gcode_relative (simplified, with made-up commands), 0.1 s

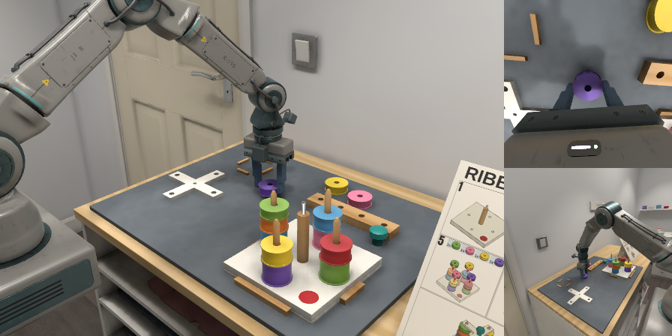R 637 -97 39, 0 -1 -100, 18 -98 1, 53. Base. Camera -144 -839 597, 63 65 -43, 71 -71 -3

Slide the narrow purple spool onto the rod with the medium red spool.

G91 G1 X-6.1 Y-11.2 Z17.1 A0.0 B0.0 C0.0 S43.4
